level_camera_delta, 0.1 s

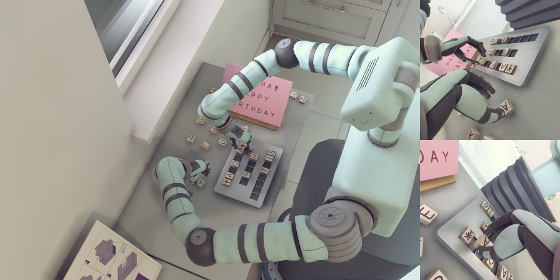R 24 1353 722, -5 99 -11, 92 0 -39, 21, tips 13 22 104, 18 56 106, 4 55 105. L -110 1346 614, 0 100 0, -70 0 -71, 32, tips 13 -17 104, 17 -62 106, 3 -61 105. Base. Camera 1403, -5 87 49, 100 6 0

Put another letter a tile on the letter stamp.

R500503502497499499485t500504499i500498499m500498499 L500500500500500500501t500500500i500500500m500500500 B500500500
